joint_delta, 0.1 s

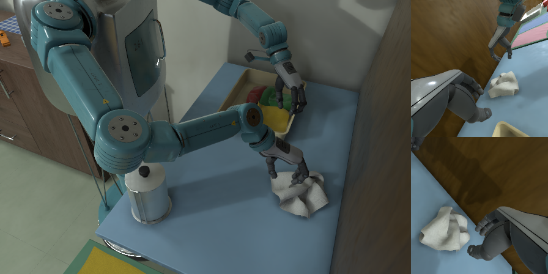R joints 69 43 -85 92 32 -56 66, 583 -214 930, 9 0 -100, 100 1 9, 36, tips 15 21 124, 21 72 125, 4 72 125. L joints 66 27 -74 86 57 -42 16, 562 18 973, 9 -20 -97, -71 67 -21, 36, tips 15 -21 124, 21 -72 126, 4 -73 126. Torso joints 376. Base. Camera 519 -775 1582, -19 69 -70, 97 26 0

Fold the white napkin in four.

R487478500498479478526501t500500500i500500500m500500500 L500500500500500500500499t500500500i500500500m500500500 B500500500
